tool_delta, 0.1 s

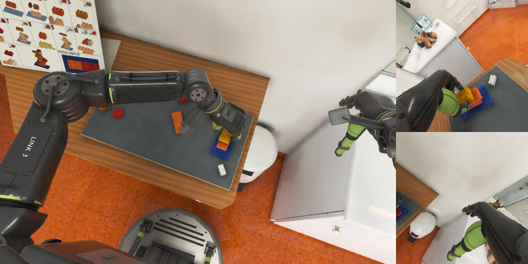R 310 499 207, 0 100 0, 32 0 95, 96, tips 15 -12 123, 21 106 124, 4 106 125, -13 107 122, -28 104 102. L 85 713 267, 0 100 2, -92 0 39, 15, tips 16 -25 124, 15 -66 125, 6 -44 63, -10 -43 56, -22 -42 51. Base. Camera 1563, 0 93 36, 100 0 0

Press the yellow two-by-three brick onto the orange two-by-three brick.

R500500500 L500499501500501501485t501482495i502516495m500500500r500500500l500500500 B500500500
